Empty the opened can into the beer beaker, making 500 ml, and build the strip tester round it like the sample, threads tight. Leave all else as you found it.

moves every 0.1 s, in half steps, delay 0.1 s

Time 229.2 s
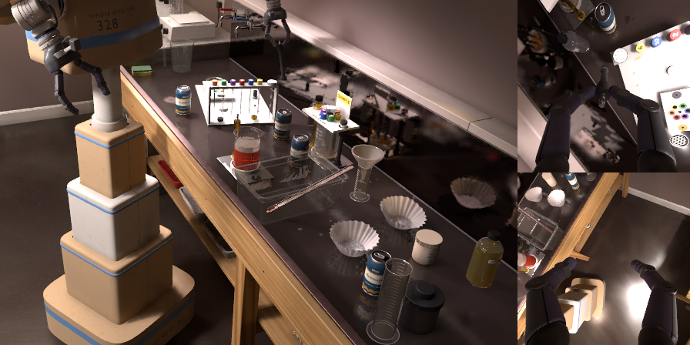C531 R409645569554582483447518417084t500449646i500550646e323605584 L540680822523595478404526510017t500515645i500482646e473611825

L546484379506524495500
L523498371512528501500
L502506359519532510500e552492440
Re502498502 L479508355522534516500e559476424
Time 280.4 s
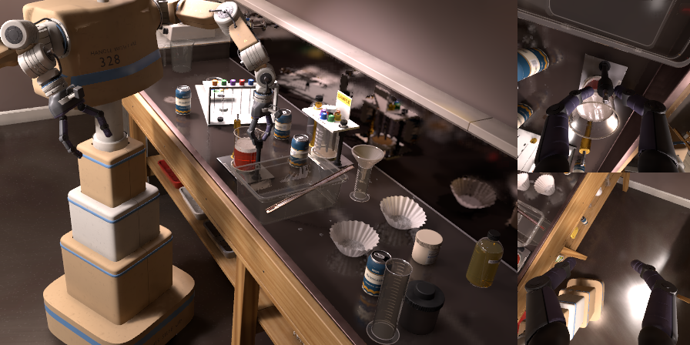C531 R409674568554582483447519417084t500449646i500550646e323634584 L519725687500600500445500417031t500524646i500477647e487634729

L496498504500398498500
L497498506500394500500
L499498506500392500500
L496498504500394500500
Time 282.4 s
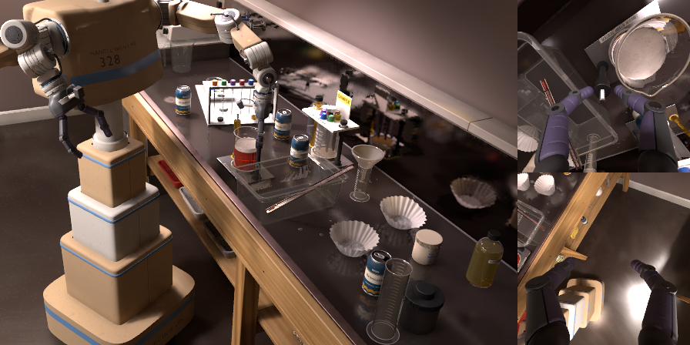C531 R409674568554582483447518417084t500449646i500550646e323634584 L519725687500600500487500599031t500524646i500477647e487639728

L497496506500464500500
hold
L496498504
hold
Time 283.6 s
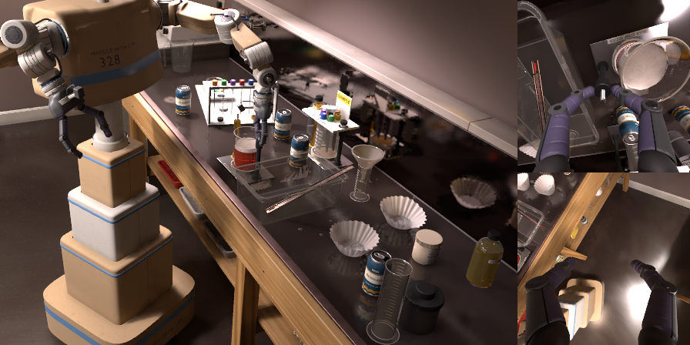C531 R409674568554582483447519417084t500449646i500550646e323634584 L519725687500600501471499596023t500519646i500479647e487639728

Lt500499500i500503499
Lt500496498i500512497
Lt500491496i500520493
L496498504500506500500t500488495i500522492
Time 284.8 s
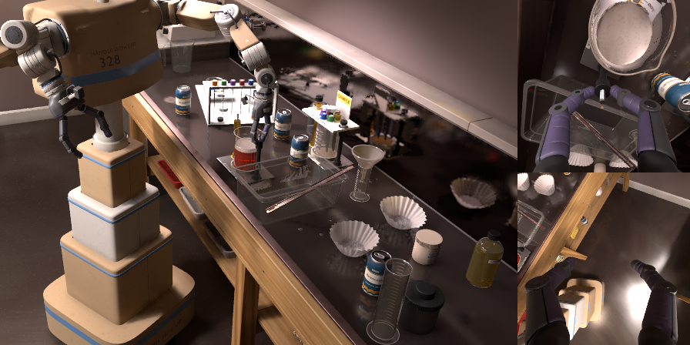C531 R409674568554582483447519417084t500449646i500550646e323634585 L519725687500600500563500578019t500517646i500481646e488635729

L495498509500598500500e495508494
L495498509500598500500e495504494
L495498511500600500500e497504494
L497498510500592500500e497506494
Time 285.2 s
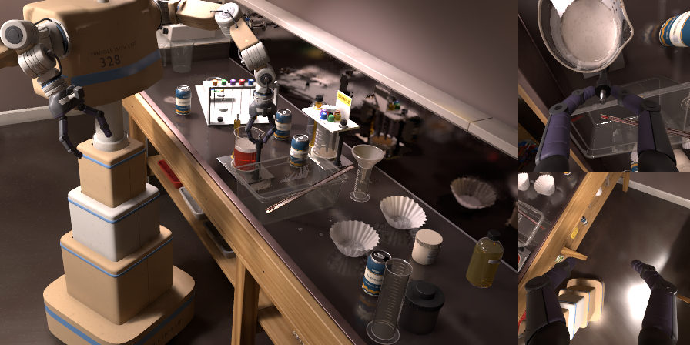C531 R409674568554582483447519417084t500449646i500550646e322634585 L519725686500600500599500517019t500517646i500481646e488635729

L497498510502578500500e497506490
L497498510502556500500e497506490
L497498510500528500500e493506495
L499498510500510500500
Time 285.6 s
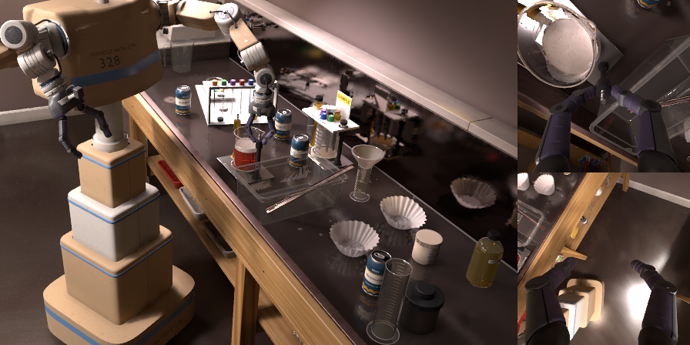C531 R409674568554582483447519417084t500449646i500550646e323635584 L519725686500600500594500466019t500518646i500482646e488635729

hold
hold
L499498510502520500500t500483493i500523490
L499498510502540500500t500473487i500535481
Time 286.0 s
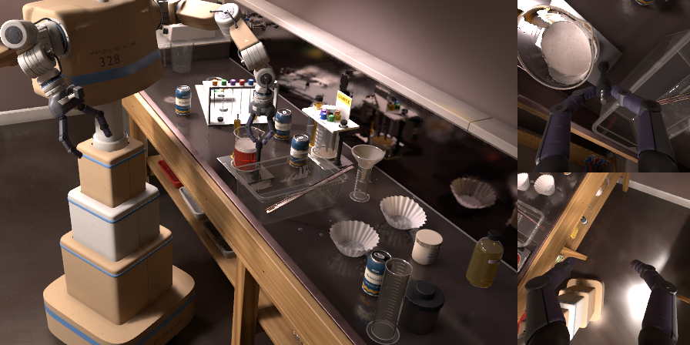C531 R409674568554582483447519417084t500449646i500550646e322634585 L519725686500600500592500460019t500518646i500482646e488635729

L499498510500536500500t500469483i500541474e497506494
L499498512500524500500i500542474
L499496512500532500500
L499496510502544500500t500469483e497504492
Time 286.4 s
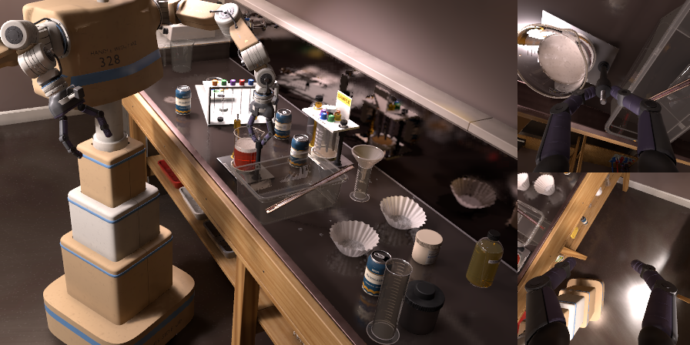C531 R409674568554582483447519417084t500449646i500550646e323634585 L519725686499600500578500438018t500517646i500483646e488634729

Re504502498 L499496510500542498500e494506497
L499496510500534500500e497508492
L499498510500528500500e495504492
L499496510502526500500e497504490
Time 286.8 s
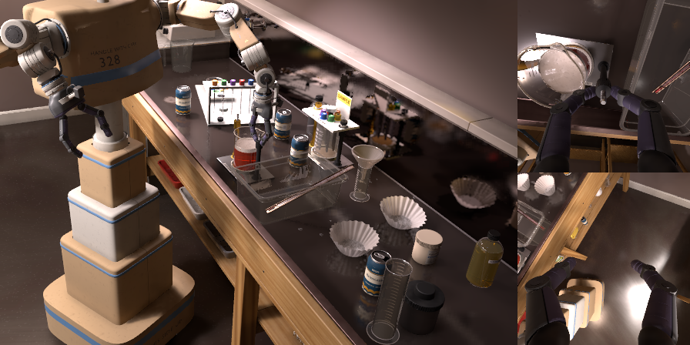C531 R409674568554582483447518417084t500449646i500550646e323634584 L519725686499600500561500421018t500517646i500483646e488635729

Re504498498 L499496510502524500500e497504490
L499496510500522500500e497506494
L499496510500520500500e497508492
L499496510500518498500
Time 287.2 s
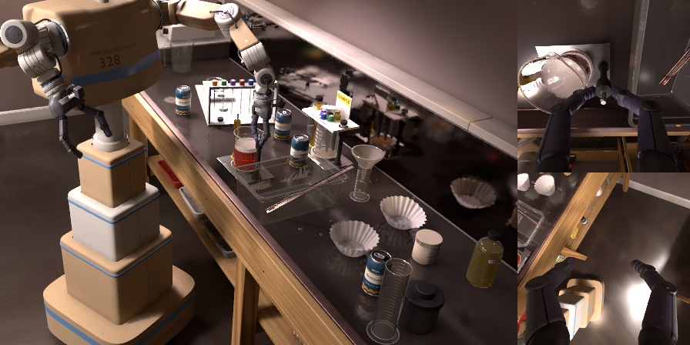C531 R409674568554582483447519417084t500449646i500550646e323634585 L519725686499600500547500412018t500517646i500483646e488635729

L499496510500512498500
hold
hold
L499496510502518500500
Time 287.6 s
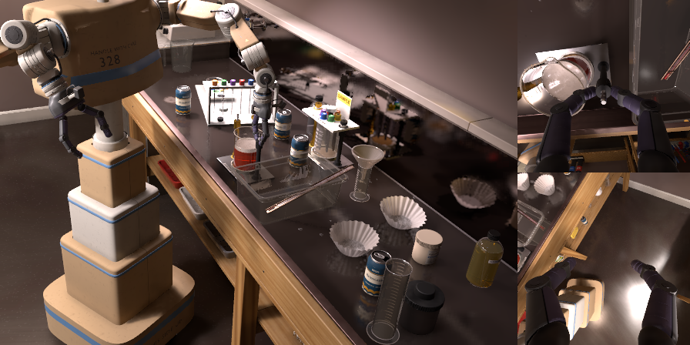C531 R409674568554582483447519417084t500449646i500550646e322634585 L519725686500600499541499409018t500517646i500483646e488635730

L499496510502532500500
L499496510500526500500
hold
hold
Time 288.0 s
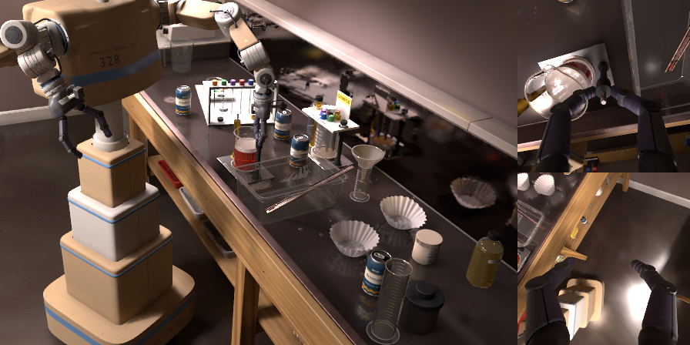C531 R409674568554582483447519417084t500449646i500550646e322634585 L519725686500600500527500404018t500517646i500483646e488634729

L501496510502520500500
L501496510502534500500e497510488
L501496510500526498500e500512496
L503496510500512498500
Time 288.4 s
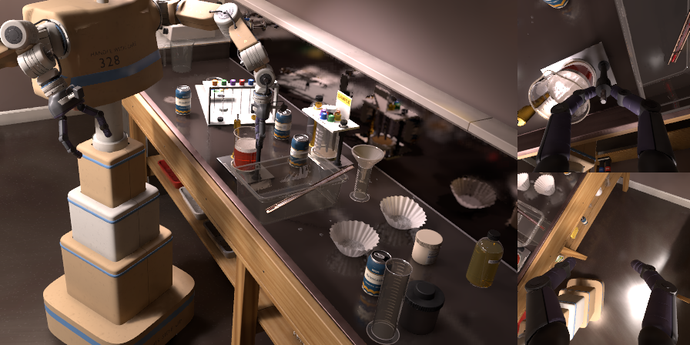C531 R409674568554582483447519417084t500449646i500550646e322634585 L518725686499600500514500401017t500517646i500483646e487635729

hold
hold
Lt500476488i500532483
Lt500491497i500512496
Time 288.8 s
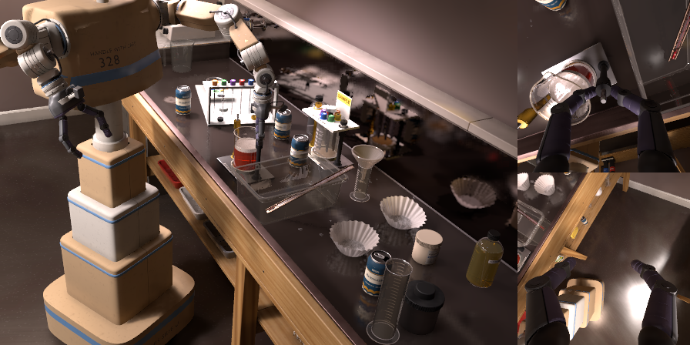C531 R409674568554582483447519417084t500449646i500550646e323634584 L518725686500600500512500401017t500517646i500483646e488636729

Lt500501500i500499500
Lt500503500i500497500
Lt500504500i500495500
Lt500504499i500494500
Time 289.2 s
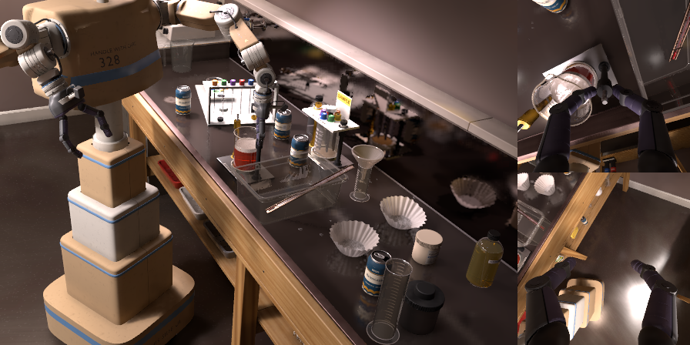C531 R409674569554582483447518417084t500449646i500550646e323634584 L519725687500600500511500401024t500521646i500481646e488635729

Lt500504499
hold
L496496504t500501500i500499500
L496488504t500499501
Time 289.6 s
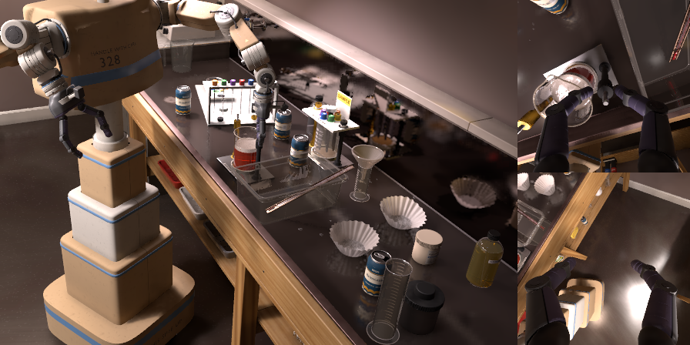C531 R409674569554582483447519417084t500449646i500550646e322634585 L519725687500600500511500401033t500526645i500476646e488635729

L497478506
L499462506
L498452504
L496458504
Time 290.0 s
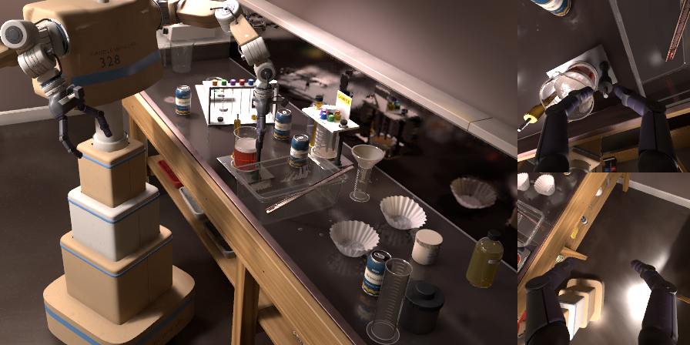C531 R409674569554582483447518417084t500449646i500550646e322634585 L519718687500600500511500401032t500524646i500476646e488631730

L497470506
hold
L498494504
hold
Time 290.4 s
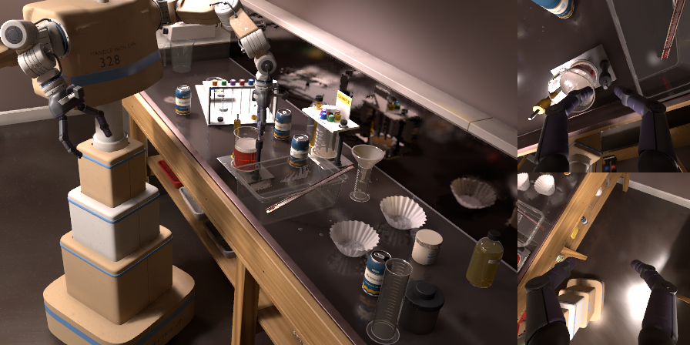C531 R409674568554582483447519417084t500449646i500550646e322634585 L519714687500600500511500401032t500524646i500476646e488628731

L496498504
hold
hold
L498500504500496500500
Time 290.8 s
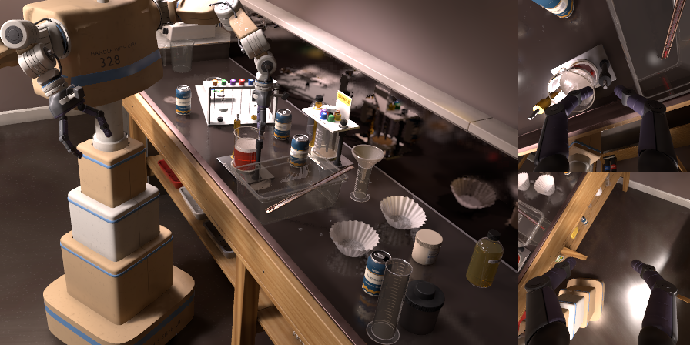C531 R409674568554582483447519417084t500449646i500550646e322634585 L519714687500600500511500401032t500524646i500476646e487628730

L498502504500488500500
L496504504500478500500
L496506504500468500500
L498508502498462500500
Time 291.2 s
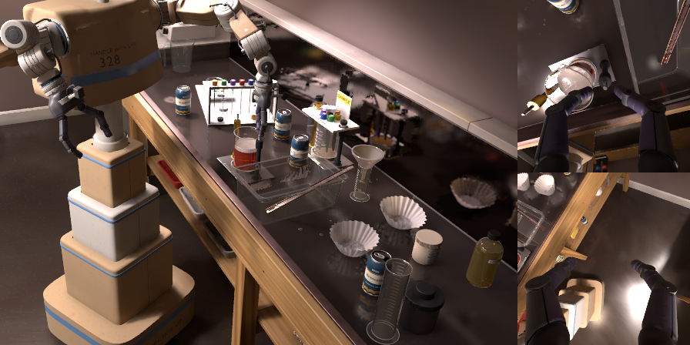C531 R409674568554582483447519417084t500449646i500550646e322634585 L519715687500600500522501403032t500524646i500476646e487629730

L498508502498462500500
L496508504500462500500
L496510504500462500500
L496518504500472500500
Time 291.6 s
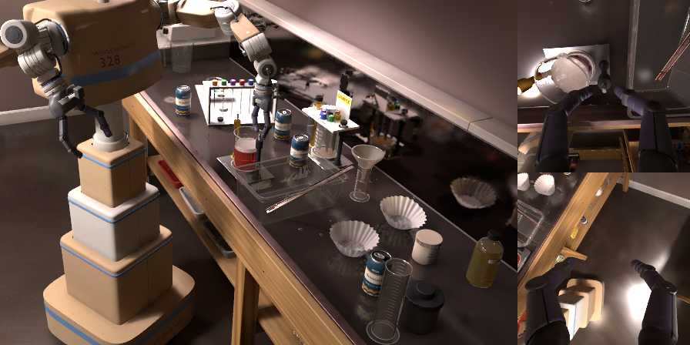C531 R409674569554582483447518417084t500449646i500550646e322634585 L519718687500600500549500413032t500524646i500476646e488632730

L498524504500482500500
L498524504
L496522504
L496514504
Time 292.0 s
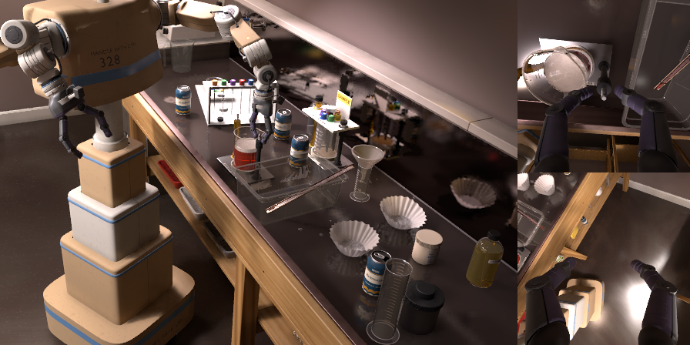C531 R409674568554582483447519417084t500449646i500550646e322634585 L519723687500600500559500419032t500524646i500476646e487636729

L496508504
hold
hold
hold
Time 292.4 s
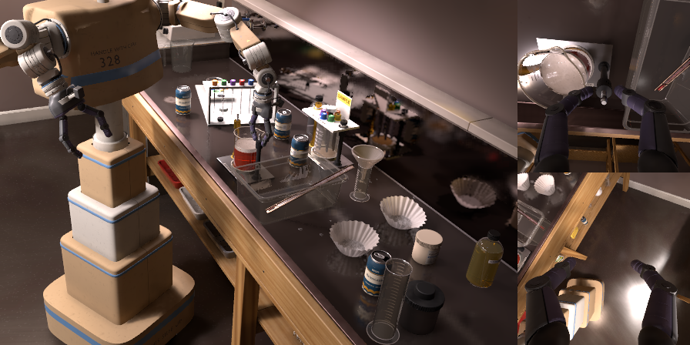C531 R409674568554582483447518417084t500449646i500550646e322634585 L519725687500600500559500419032t500524646i500476646e487638728

L499496506t500494500i500505500
hold
L499498506t500494500
Lt500499500i500505500
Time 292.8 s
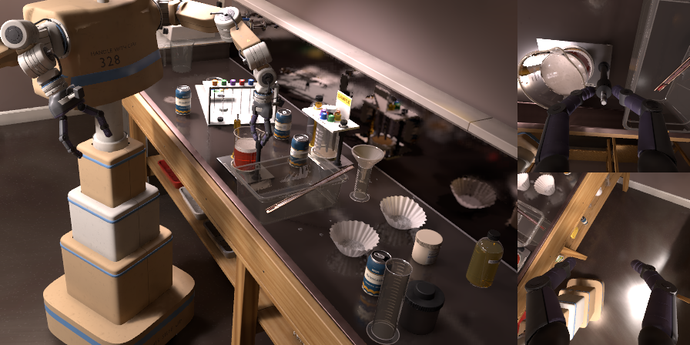C531 R409674568554582483447519417084t500449646i500550646e322634585 L519725687500600500558500419024t500520646i500480646e487638728

Li500505500
Lt500495498i500505498
Lt500489496i500511496
Lt500485494i500517492
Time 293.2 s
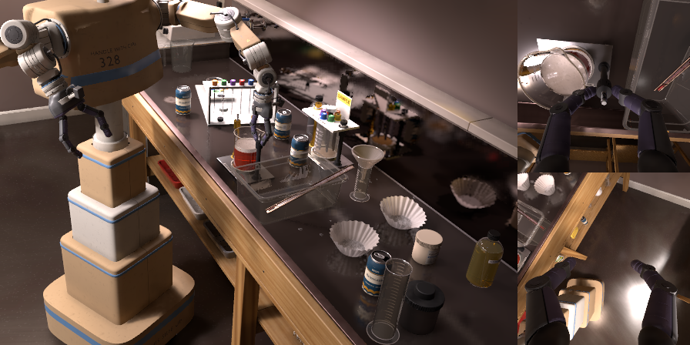C531 R409674569554582483447519417084t500449646i500550646e322634585 L519725687500600500558500419021t500519646i500482647e487638728

Lt500482493i500523490
Lt500474487i500535480
Lt500470484i500541475
Lt500469483i500542474
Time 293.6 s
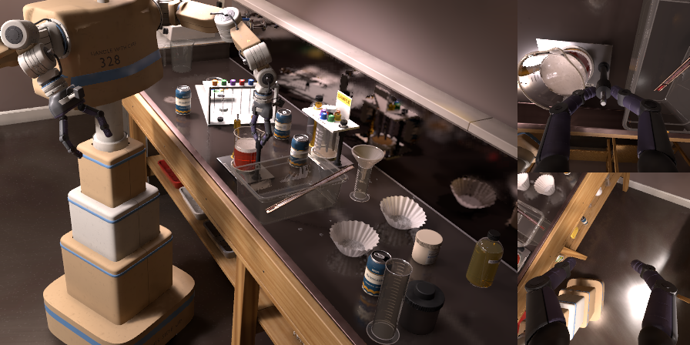C531 R409674568554582483447519417084t500449646i500550646e322634585 L519725687500600500558500419018t500517646i500482646e487638728

hold
L497496506500510500500
L497496506500522500500
L496496504500528500500
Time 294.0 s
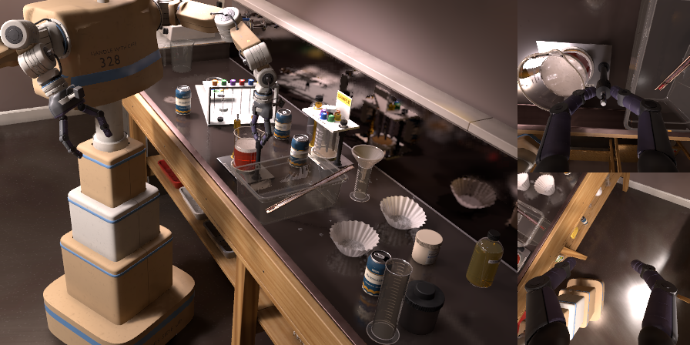C531 R409674568554582483447519417084t500449646i500550646e322634585 L519725687500600500554500416018t500517645i500483646e487638728

L496496504500530500500
L497496506500528500500
L497496506498526500500
L495496507498522500500
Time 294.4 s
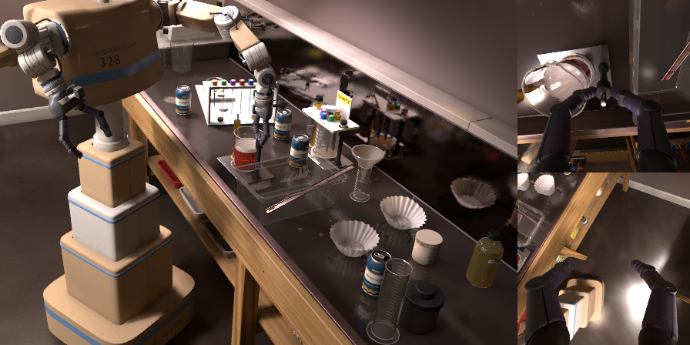C531 R409674568554582483447518417084t500449646i500550646e322634585 L520725687500600500536500407017t500517645i500483646e487637729

L492496505500518500500
L492496505500512500500
hold
hold
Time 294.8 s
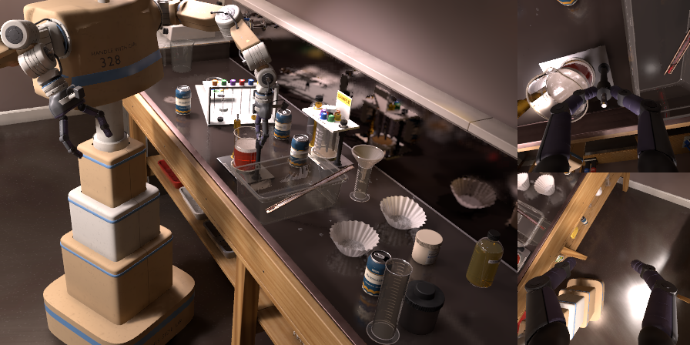C531 R409674568554582483447519417084t500449646i500550646e322634585 L520725687500600500529500404017t500517645i500484646e488636729

hold
Lt500484493i500522490
Lt500501500i500501500
Lt500502500i500498500
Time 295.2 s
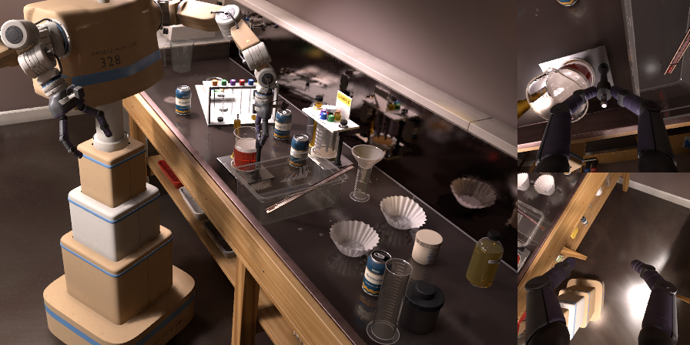C531 R409674568554582483447518417084t500449646i500550646e322634585 L520725687500600500528500404017t500518646i500484646e488636729

Lt500503500i500496500
Lt500503500i500496500
hold
hold
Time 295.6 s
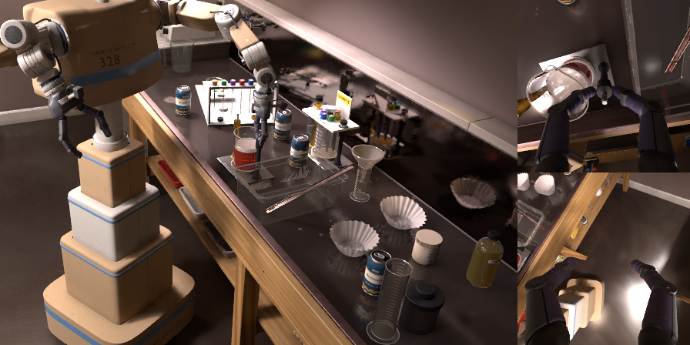C531 R409674568554582483447519417084t500449646i500550646e322634585 L519725687500600500528500404026t500522646i500480646e488636729

Li500499500
L498498504500488500500t500501500i500498500
L498498504500466500500
L496496504500446500500
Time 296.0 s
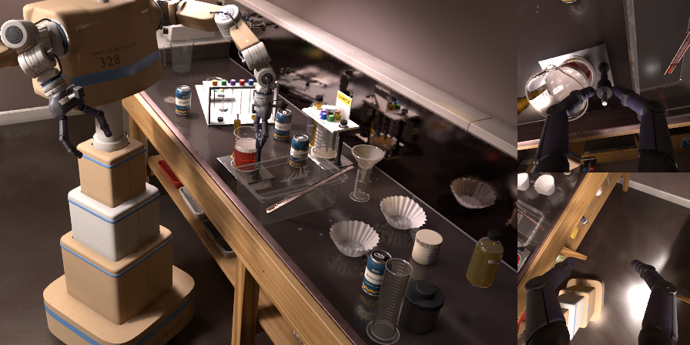C531 R409674568554582483447518417084t500449646i500550646e322634585 L519725687500600500538500407029t500523646i500478646e487637729

L496496504500434500500
L497498506500428500500
L497500506500426500500
L497498506500426500500e497506492
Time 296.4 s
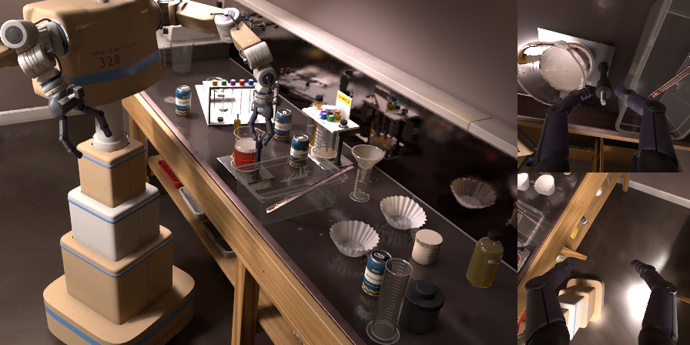C531 R409674568554582483447519417084t500449646i500550646e322634585 L519725687500600500574500433030t500524646i500477646e487639728

L496498504500426500500
L496496504500430500500e495498492
L496498504500438500500
L497496506500456500500
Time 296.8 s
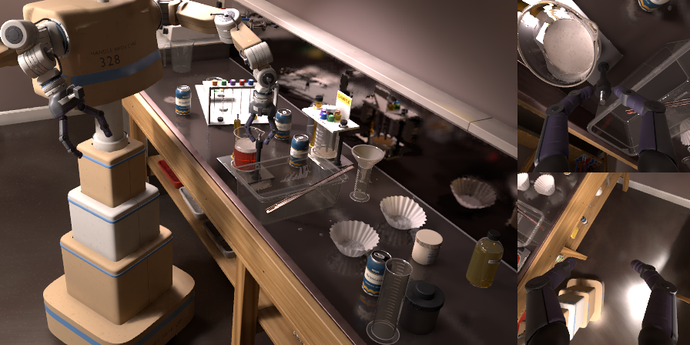C531 R409674568554582483447518417084t500449646i500550646e322634585 L519725687500600500599500484030t500524646i500477646e487639728

L497498506500480500500
hold
L496498504500500500500
hold
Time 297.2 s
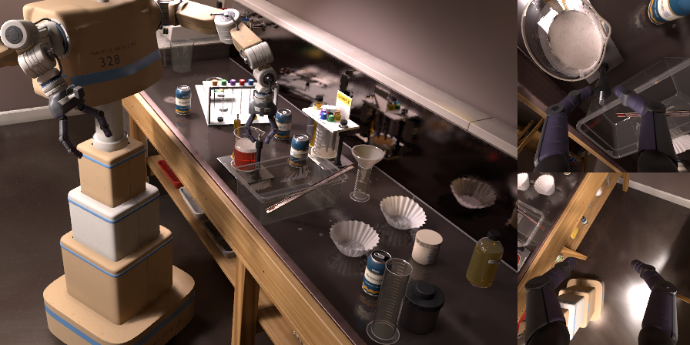C531 R409674568554582483447518417084t500449646i500550646e322634585 L519725687500600500600500493030t500524646i500477646e487639728

hold
Lt500495500i500504501
hold
Lt500495500i500504500
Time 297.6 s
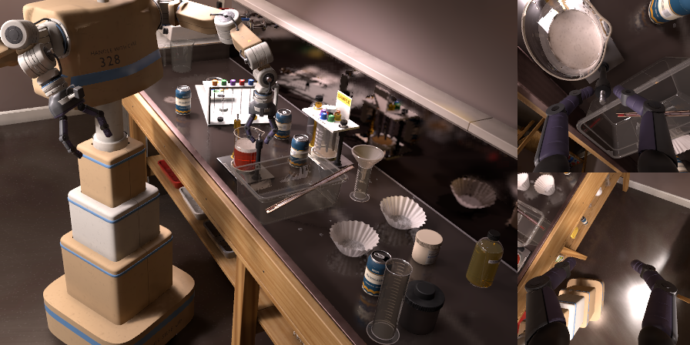C531 R409674568554582483447519417084t500449646i500550646e322634585 L519725687500600500600500493027t500521646i500478647e487639728

Lt500495500i500501500
Lt500495500
Lt500496498i500508497
Lt500492496i500516494
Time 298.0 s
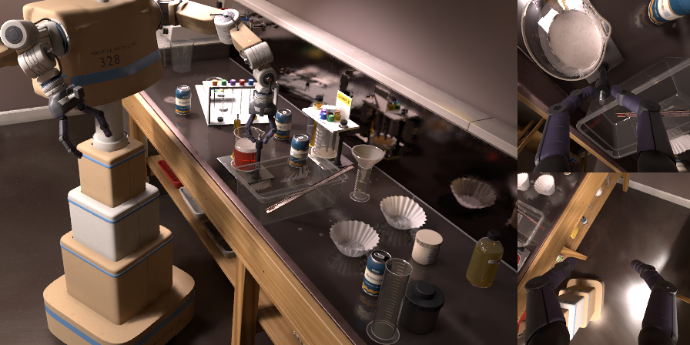C531 R409674568554582483447518417084t500449646i500550646e322634585 L519725687500600500600500493022t500517647i500479647e487639728

Lt500488494i500523491
Li500521492
hold
Li500519493
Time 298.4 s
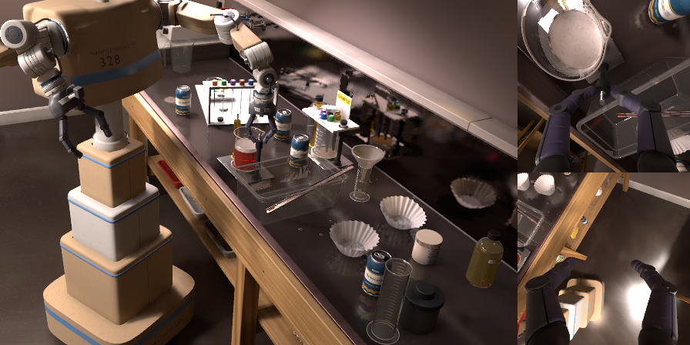C531 R409674569554582483447518417084t500449646i500550646e322634585 L519725687500600500600500493019t500517645i500481646e487639728

hold
hold
Lt500481491i500530485
Lt500472485i500542475
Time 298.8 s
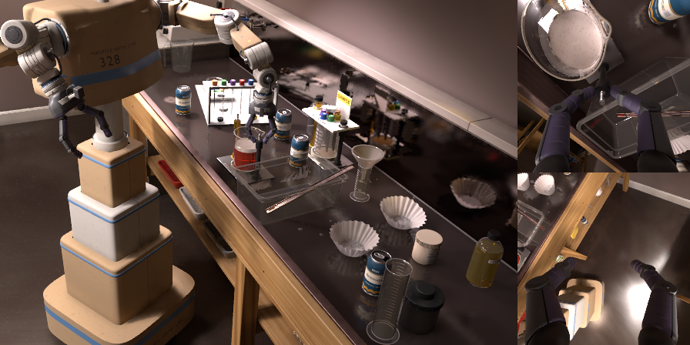C531 R409674568554582483447519417084t500449646i500550646e322634585 L519725687500600500600500493019t500517645i500481646e487640728

Lt500471484i500543474
L497496506500502500500
L496496504500512500500
L496496504500522500500
